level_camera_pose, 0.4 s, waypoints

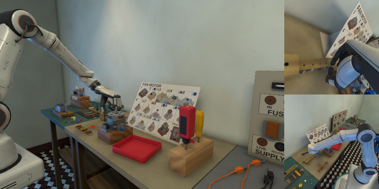R -180 299 985, 10 98 -20, 99 -8 8, 0, tips 25 50 153, 26 81 155, 9 62 104, -14 57 92, -30 56 84. Base. Camera 366, 0 17 99, 100 1 0
R455575496510598480599492508000t500500500i500500500m500500500r500500500l500500500 B500500500

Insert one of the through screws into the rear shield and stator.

R455578496510598480599491509002t500498501i500504502m500500502r500500502l500501501 B500499500
